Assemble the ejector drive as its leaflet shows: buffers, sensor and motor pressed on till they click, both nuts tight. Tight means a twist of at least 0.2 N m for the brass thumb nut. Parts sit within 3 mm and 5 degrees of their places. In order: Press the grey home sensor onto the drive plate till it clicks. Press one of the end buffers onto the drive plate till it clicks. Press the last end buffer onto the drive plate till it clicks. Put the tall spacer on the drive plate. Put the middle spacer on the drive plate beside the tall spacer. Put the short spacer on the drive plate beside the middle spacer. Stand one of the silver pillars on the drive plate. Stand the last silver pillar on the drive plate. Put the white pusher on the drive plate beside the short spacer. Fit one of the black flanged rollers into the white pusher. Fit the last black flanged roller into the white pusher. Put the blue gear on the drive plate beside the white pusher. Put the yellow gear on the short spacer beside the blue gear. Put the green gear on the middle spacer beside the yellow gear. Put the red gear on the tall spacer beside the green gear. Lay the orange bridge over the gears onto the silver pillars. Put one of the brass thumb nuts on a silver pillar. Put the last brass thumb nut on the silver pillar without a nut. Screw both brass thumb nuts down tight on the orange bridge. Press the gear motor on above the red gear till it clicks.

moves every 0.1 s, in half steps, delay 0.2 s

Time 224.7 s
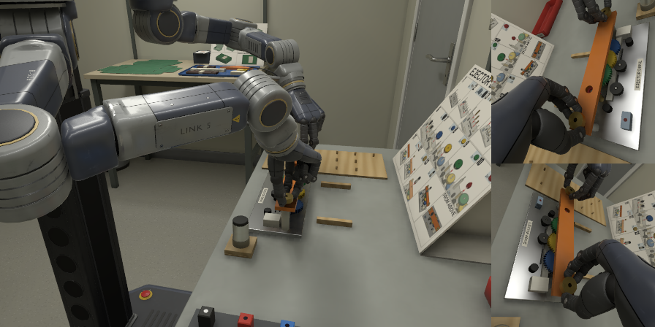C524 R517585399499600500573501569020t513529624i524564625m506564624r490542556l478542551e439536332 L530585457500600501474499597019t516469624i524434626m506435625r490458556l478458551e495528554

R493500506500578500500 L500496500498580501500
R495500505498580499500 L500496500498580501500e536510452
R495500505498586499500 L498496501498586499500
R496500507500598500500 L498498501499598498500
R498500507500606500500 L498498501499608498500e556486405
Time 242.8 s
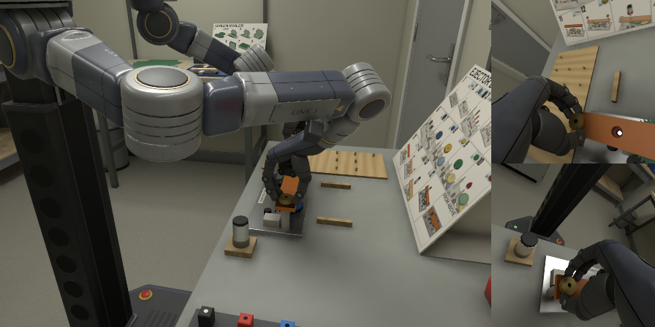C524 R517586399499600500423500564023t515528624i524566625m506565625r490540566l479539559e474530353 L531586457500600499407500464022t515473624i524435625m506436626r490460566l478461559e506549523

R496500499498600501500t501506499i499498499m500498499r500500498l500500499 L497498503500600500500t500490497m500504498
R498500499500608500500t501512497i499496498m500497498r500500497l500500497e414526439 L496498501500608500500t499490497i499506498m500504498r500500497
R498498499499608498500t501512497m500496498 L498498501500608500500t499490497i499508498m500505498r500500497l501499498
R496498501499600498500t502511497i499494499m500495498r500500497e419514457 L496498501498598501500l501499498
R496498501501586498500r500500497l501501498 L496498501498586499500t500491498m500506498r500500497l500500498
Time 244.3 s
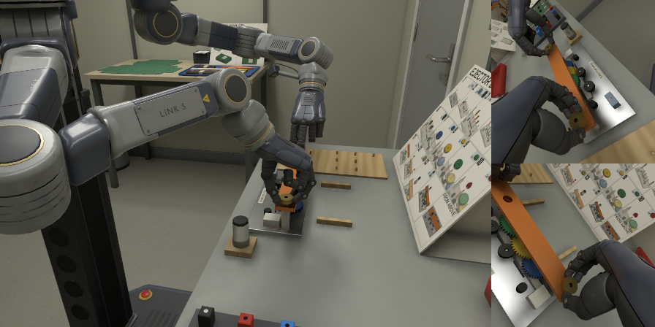C524 R517586399500600500600500495019t514530624i524564625m506564624r490541557l478541552e442543335 L531586457500600500553500585020t514470624i524435625m506435625r490458556l478459551e503533543

R499500504498614501500r499501499l500501499 L498498501500612500500t501492498e549478396
R497498505498604501500t502505499i500497499m500497499r500501500 L496498501499602498500t500496499i500503499m500503499r500501500
R497498505498580501500t500501500i500501500m500501500r500499500l500499500e565516567 L496496501500580500500t500499500i500500501m500499500l500501501e526478424
R497498505496550501500t500499500i500502500m500502500r500499501l500499501e548488536 L497496503500552500500t500501500i500498500m500498500
R497498503496522501500t500497500i500503500m500502500 Lt500502500i500497500m500497500
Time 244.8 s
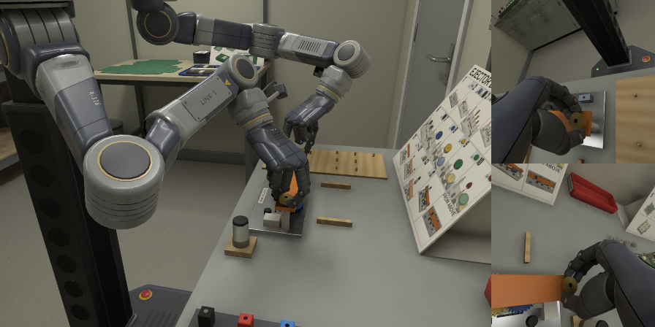C524 R517586400501600501559500419021t514529624i524565625m507565625r490541557l478541551e463552354 L531586457500600500599500512022t514471624i524434626m506435625r490458556l478458551e514528519

Rt501496500i500504500m500503500 L498498501500504500500t500503500i500496500m500496500
Rt501495500i500506500m500505500r500500502l501500501 L498500501t500506500i500495500m500494500r500501502l501500501
Rt501496500m500505500r500500504l501498503 Lr500501504l501502503
Rm500503500l501498503 Lt501504500l501503504
R498500501500496500500t500498500r500500502l501498503 L498498501500496500500r500501506l501501505
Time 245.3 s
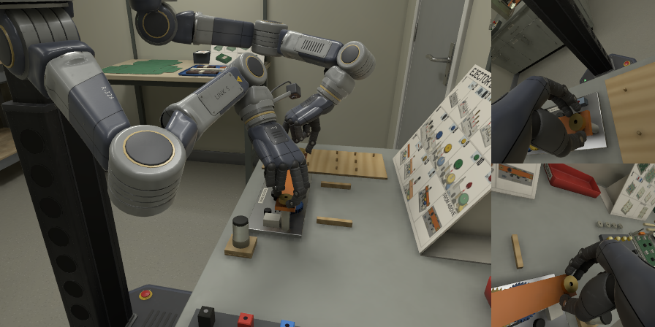C524 R517586400500600500555500416032t515524624i524571625m507571625r490541559l478541553e466550356 L531586457499600499600501507033t514477624i524429625m506429625r490459558l478459552e515527516

R498498499500476500500r500501504l500500504 L498498501500476500500l501500504
R498498499500450500500l500500504e468480455 L496498501500448500500r500500504
R498498499500418500500 L496498501500418500500r500500502l500500502
R496500499500396500500r500500502e418464417 L499500502500396500500r500500502l500500502e462522592
R496498499500390500500r500499501 L499498502500390500500r500500502
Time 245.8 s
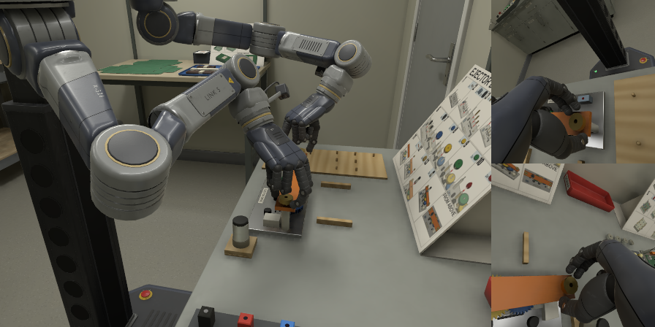C524 R517586399500600499582500442035t515522624i524572625m507572625r490542564l478539559e459547346 L531586457500600500590500543035t515478624i524428625m506428625r490460564l479461558e511530526

R496498499502392501500r500499501e415456437 L496498501500392500500e446512588
R498498501502404499500r500499501e437448454 L496498501498404501500
R499498498502416499500e463438467 L498498501498418501500
R499498498502422499500 L498500501500424500500
R501498498502426499500 L498500501500426500500
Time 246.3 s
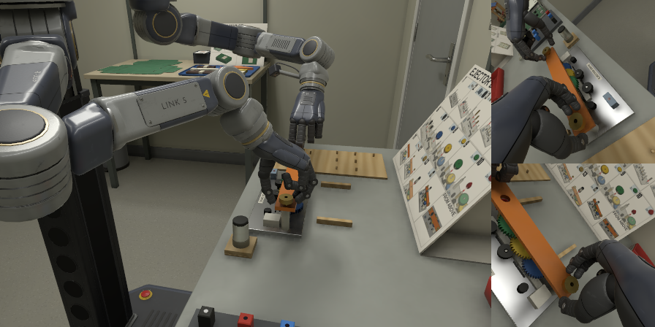C524 R516586399499600499594501533035t515522624i524572625m507572625r490540566l478539559e441533331 L530586457500600500517500599035t515478624i524428625m506428625r490460566l479461560e499532548

R502498499502428499500 L496498501498426501500
R500496500502428499500 L496498501498428501500e484504515
R500498500502424499500 L494500500501426502500e481560499
R500498500502418499500e540558530 L495502497501420502500e476610476
R501498502500414500500 L500500500500414500500e477630448
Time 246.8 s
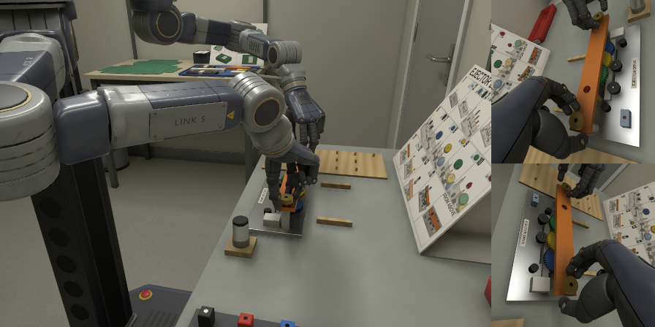C524 R517586399500600499550501587035t515522624i524572625m507572625r490540566l478539559e443531331 L530586457499600500449500586035t515478624i524428625m506428625r490460566l479461560e493534554

R498502501501404502500 L500500500502404499500e498604428
R498500501500394500500t500501500i500498500m500499500 L498500501504392501500t500498500i500501500m500501500
R499500502500388500500t500509500i500490500m500490500 L500500500502386501500t500490500i500509500m500510500
R500498500498386501500t501503500i500499500m500499500e597472570 L500502500502384501500t500497500i500501500m500501500e546526383
R500498500498404501500t501500500i500499500m500499500 L496502501504402501500i500501500m500501500
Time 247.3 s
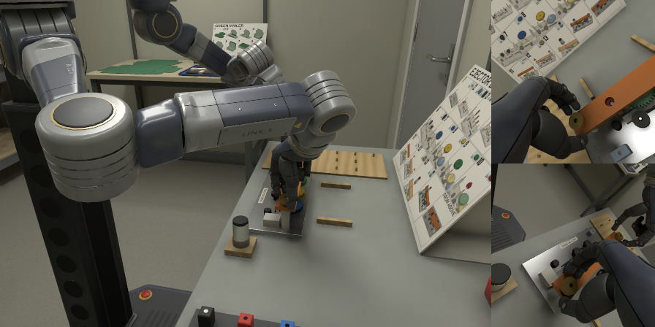C524 R517586399500600500459500591031t515524624i524570625m507570625r490540566l478539559e463535344 L530585456500600498400500509031t515476624i524430625m506430625r490460566l479461560e494558535

R499498502498430501500t500503500i500496500m500496500 L494500500504430501500t500501500i500505500m500504500e546470435
R496498501498464501500t500503500i500495500m500495500 L494500500502464501500t501494499i500504500m500504500l500500499e558424484
R498498501498508499500i500494500m500495500 L497498503502506499500t501489498i499506499m500506499r500500497l500500497e535436521
R498500501498548499500i499499500m500500499 L497500503501546502500t501486496i499505498m500506497l501500497e500466552
R496500499500576500500t501506499i499497499m500497499r500500499l500500499 L497500503501576502500t500489497r500500497
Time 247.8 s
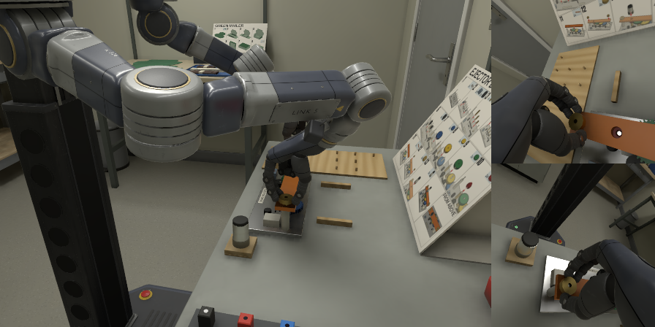C524 R517586399500600500421500561022t515527624i524564626m507565625r490540566l478539559e473531353 L530586456501600499408500461021t516471624i524435625m506435625r490460565l478461559e505550523

R496500499500592500500t501510497i499495498m499496498r500500497l501500497e432522444 L497498503500592500500t499489497i499506498m500506498r500500497l501499498e467470597
R498500501499596498500t501509498 L497498503500598500500l500500498
R498498501501588498500t501504499i500498499m500498499r500500499l501500499e427518454 L497498503499590498500t499494499i500504499m500503499r500500499l500500499e459466582
R498498501502568499500t500499500i500500501m501500500r500500502l500500502 L497498503498570499500t500499500i500501500m500501500r500500501l500501501
R498498501500538500500t500498500i500502500m501502500 L499498502498540501500t500502500i500499500m500499500r500500502
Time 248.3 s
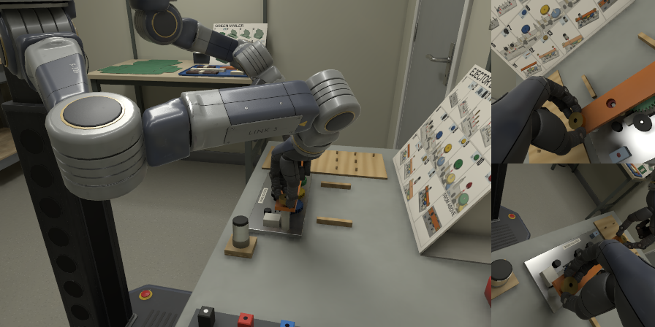C524 R517586399500600500496500600021t514529624i524564625m506564625r490540564l479539557e455536339 L530586457500600500410500545020t516470624i524434625m506434625r490460561l479460555e497541546

R498498501500504500500t500496500i499503500m500503500 L499498502498506501500t500503500i500498500m500498500
R498498501500476500500t501496500i499504500m500504500 L498498501500478500500t500504500i500497500m500497500
R498498501500458500500t501495500i500507500m500505500 L498500499500458500500t500504500i500497500m500497499e520518467
R498500501500448500500m500504500l500500501 L498500499500448500500
R498500501500446500500e548484528 L500498500500446500500t499503500i500498500m500498500r500500501l500500501
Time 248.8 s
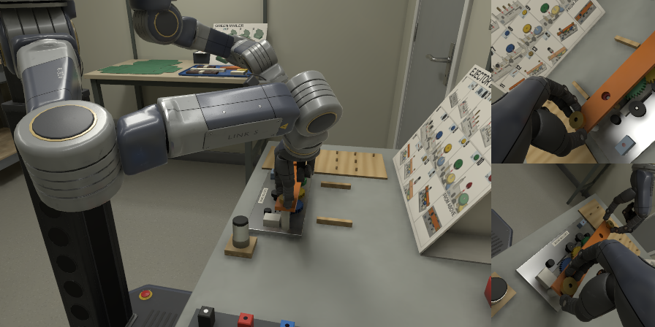C524 R517586399500600499489500599030t515524624i523569626m507569625r490540566l479539559e455537339 L530586457500600499408500538028t516474624i524431625m506431625r490460563l479461557e497541546

R498498501500446500500i500501500 L500498500502446499500t499503500m500498500r500500502l500500502
R498498501500446500500m500501501 L498500499502448499500
R498498501500448500500t500508501i500492500m500493501 L496500499502448499500t499496500i500505500m500504500r500500502l500500502e525516441
R498498501500448500500t500502500i500498500m500499500e545478535 L498500501502446499500t499496500m500508500
R498500501500452500500t500507499i499496499m499497499r500500499l500500499 L498498499500452500500i500505500m500504500
